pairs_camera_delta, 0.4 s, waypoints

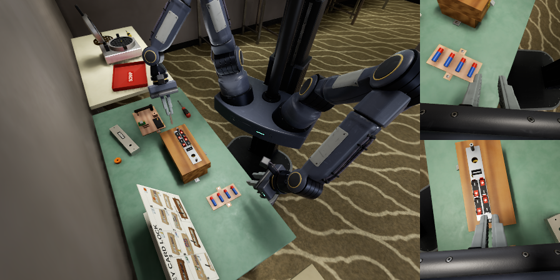R -172 -120 884, 19 89 40, -92 31 -25, 5. L 156 142 755, -42 11 90, 67 -63 39, 25. Base. Camera 783, -1 -65 -76

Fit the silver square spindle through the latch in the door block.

R: position x=+82 y=+101 z=-61 rotation rx=-0.2 ry=-3.1 rz=-3.7 grip=-5 | L: position x=-60 y=+31 z=+54 rotation rx=-11.6 ry=+13.7 rz=+13.1 | base forward=+0 left=+0 turn_left=+0.0
